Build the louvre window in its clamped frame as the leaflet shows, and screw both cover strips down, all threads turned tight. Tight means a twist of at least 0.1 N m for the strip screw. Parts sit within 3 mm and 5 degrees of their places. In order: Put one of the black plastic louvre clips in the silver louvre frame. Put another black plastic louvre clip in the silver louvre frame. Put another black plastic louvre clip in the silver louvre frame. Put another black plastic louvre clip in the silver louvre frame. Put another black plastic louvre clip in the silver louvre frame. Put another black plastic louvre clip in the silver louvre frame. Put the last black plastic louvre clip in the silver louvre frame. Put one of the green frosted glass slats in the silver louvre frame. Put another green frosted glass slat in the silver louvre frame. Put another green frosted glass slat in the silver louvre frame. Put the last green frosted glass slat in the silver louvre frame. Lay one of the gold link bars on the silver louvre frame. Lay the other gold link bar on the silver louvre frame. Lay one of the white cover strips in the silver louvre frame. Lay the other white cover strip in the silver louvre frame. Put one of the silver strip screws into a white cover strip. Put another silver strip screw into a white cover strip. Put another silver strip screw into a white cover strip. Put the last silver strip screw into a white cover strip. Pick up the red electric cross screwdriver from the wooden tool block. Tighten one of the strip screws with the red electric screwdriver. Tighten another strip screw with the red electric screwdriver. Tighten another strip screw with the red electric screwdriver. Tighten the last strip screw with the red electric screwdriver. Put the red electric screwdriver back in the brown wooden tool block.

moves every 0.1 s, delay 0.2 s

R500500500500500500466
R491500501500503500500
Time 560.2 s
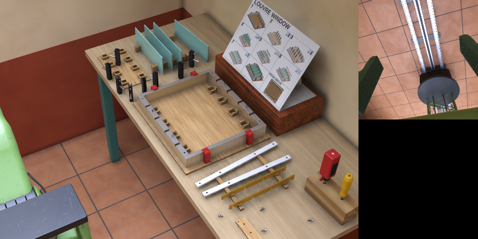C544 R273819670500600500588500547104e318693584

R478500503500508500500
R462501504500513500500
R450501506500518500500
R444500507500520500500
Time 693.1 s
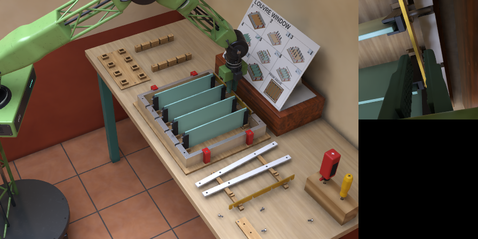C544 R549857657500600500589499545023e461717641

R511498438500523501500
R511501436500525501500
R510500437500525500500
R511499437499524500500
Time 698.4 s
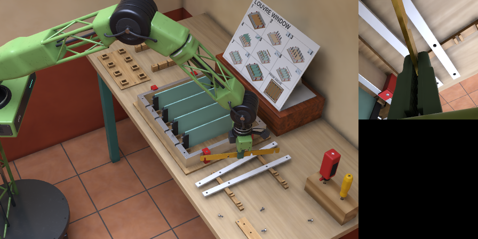C544 R542855566501600499503499400003e458714585

R451500545500525501500
R452500546500525501500
R452500546501525501500
R451500545501524501500
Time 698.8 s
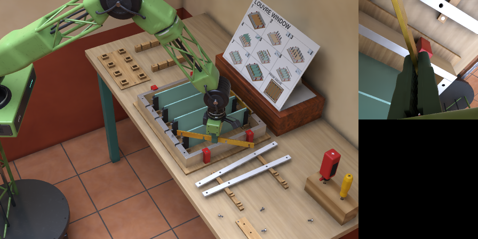C544 R521855586501600499465500406003e451700596

R452500545500524501500
R452500546500525500500
R452500545500525500500
R454500543501524501500
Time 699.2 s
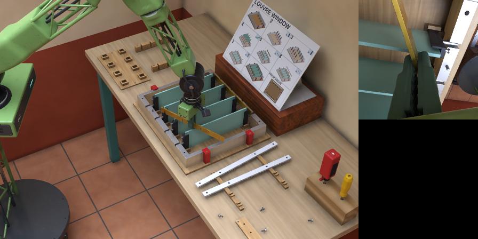C544 R499855606501600499433500426003e444690609

R458503539501521501500
R471510527500515501500
R484516515500508500500
R494513506
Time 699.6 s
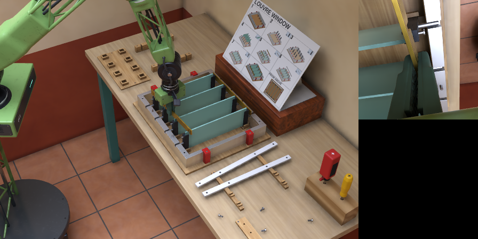C544 R482856622500600499414500450003e441685621

hold
R500499500500500500500
hold
hold
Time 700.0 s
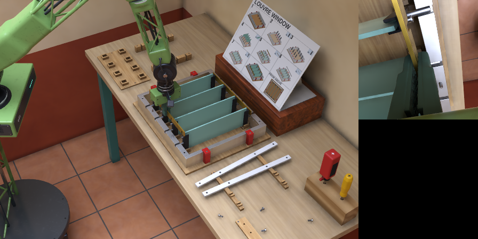C544 R480860623500600500412500452003e442687622

R500505500
R501510500
R501513500
R500512500
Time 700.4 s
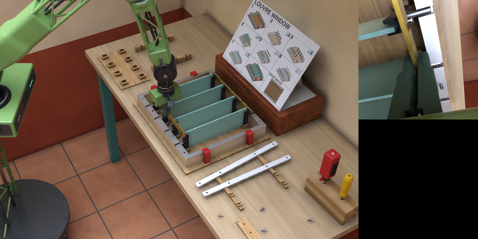C544 R481862623500600500412500452003e444689622

R500511500
R500510500
R500506500
hold
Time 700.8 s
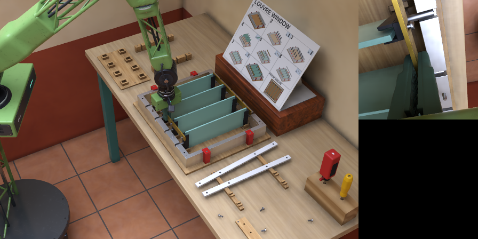C544 R481867623500600500412500452003e447693622

R499500500
hold
R500500500500500500510
hold
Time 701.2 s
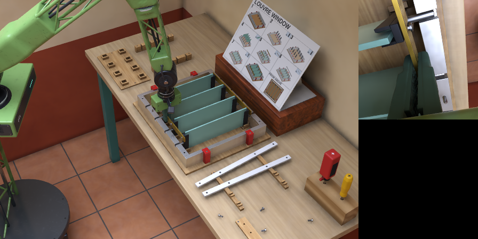C544 R481867623500600500412500452003e447693622

hold
hold
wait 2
R500498500
R500486500
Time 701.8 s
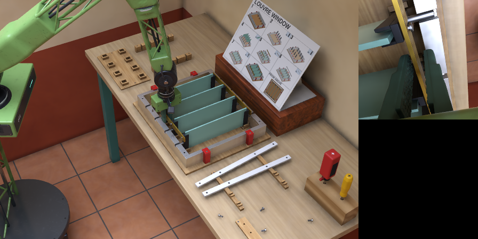C544 R481867623500600500412500452016e447693622

R501471498500502500524
R506462488500508500500
R513464475500515500500
R521478460500525501500
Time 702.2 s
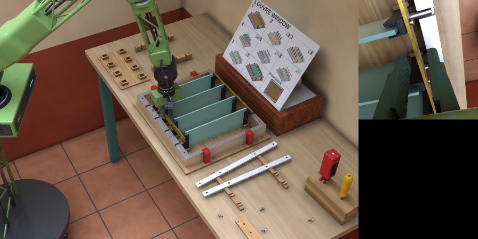C544 R482857621500600500410500457036e441685620

R527492449500533500500
R531500443500536500500
R530500443500536500500
R530501444500536500500
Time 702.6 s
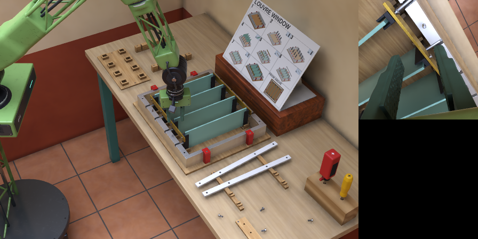C544 R493851600500600500400500501040e440685605

R530501444500536499500
R530500443500536499500
R529502444499535500500
R528510449499532500500
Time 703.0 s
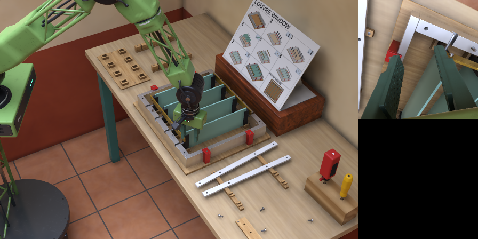C544 R505851575500600501416499554040e443691589

R523520457499527499500
R515532472500518499500
R507541487500509500500
R502539496
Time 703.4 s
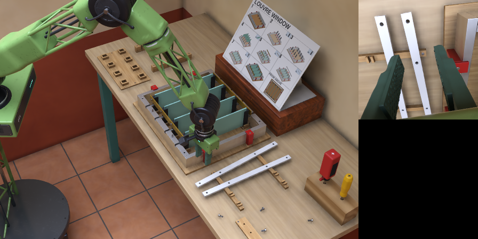C544 R515859557500600501444499583040e449703576

R501529500
R500515501
hold
hold
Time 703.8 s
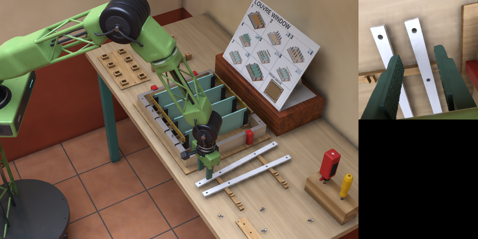C544 R516872556499600500446499584040e454713574

hold
R500508500500500500491
R499515499
R500519499
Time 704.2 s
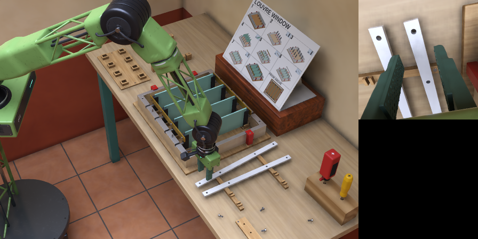C544 R516873556500600500446500584040e455714574

R500519500
R500518500
R500514500500500499469
R499507500
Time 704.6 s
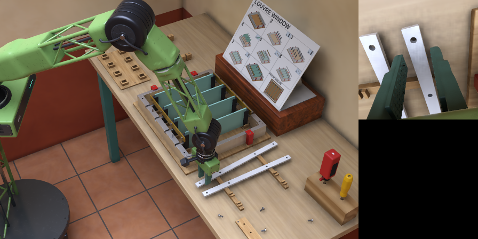C544 R516881556499600500446499584031e458720573

hold
hold
R500499500
R500494500
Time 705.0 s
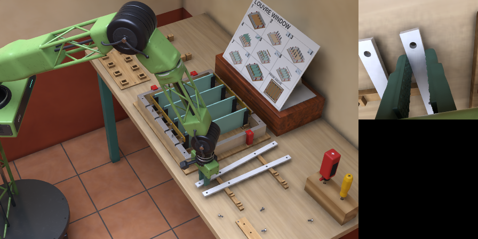C544 R515883556501600500446500584019e458721573

R500489500
R500487500500500500500
R501488500
hold
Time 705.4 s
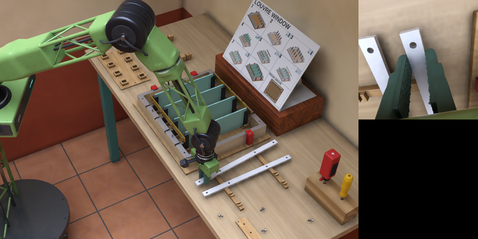C544 R515879556500600500446500584019e457718573

hold
R500500500
hold
hold
